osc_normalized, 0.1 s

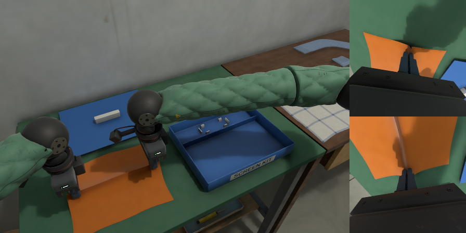R 758 -99 34, 0 0 -100, 99 -12 0, 2. L 783 118 34, 0 0 -100, 99 -12 0, 2. Camera 347 62 608, 64 -37 -67, -51 -86 -2

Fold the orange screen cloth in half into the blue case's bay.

[-0.004, -0.003, 0.133, 0.000, 0.000, 0.000, 1.00, -0.003, 0.002, 0.133, 0.000, 0.000, 0.000, 0.92]
